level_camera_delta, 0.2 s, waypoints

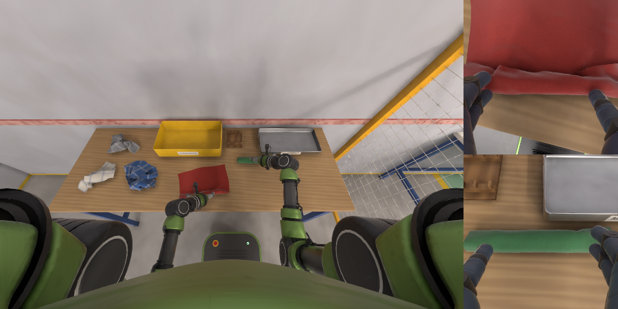R 181 781 469, 1 77 64, 99 -7 7, 118, tips 0 -68 146, 12 67 147, -12 67 147. L -170 835 258, -12 88 47, 99 5 16, 118, tips 0 68 146, 12 -67 147, -12 -67 147. Base. Head 0 58. Camera 881, 0 85 53, 100 0 0

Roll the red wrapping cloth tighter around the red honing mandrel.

R500500501500500500499t500500501i500500499m500500500 L500509499502500501501t500500500i500501500m500500501 B500500500
